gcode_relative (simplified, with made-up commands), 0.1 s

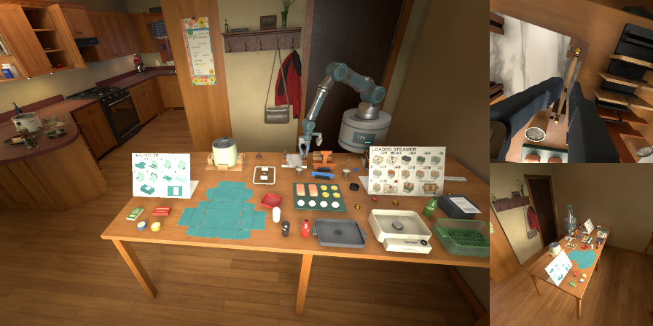R 380 -400 859, -1 1 -100, -20 98 1, 16. Base. Camera 1851 -239 1730, -76 -36 -55, -38 92 -7

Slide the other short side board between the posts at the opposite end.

G91 G1 X-5.3 Y6.2 Z3.8 A0.0 B0.0 C-3.5 S16.0
